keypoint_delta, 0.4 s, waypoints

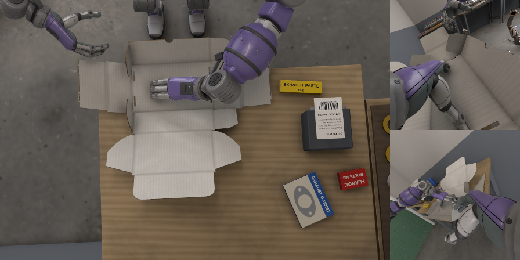R -263 1137 389, 88 39 27, 23 13 -96, 70, tips 15 4 125, 21 90 126, 4 89 125, -12 89 122. L -49 1256 262, -5 98 16, 100 5 4, 96, tips 15 35 107, 21 -129 107, 6 -124 111, -12 -131 104. Base. Camera 2057, -1 99 10, 100 1 0

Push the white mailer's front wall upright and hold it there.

R499501498499499504502501496t500501500i500500500m500500500r500500500 L496516498513493505513505504t496500500i500500500m491497501r500500500 B500500500
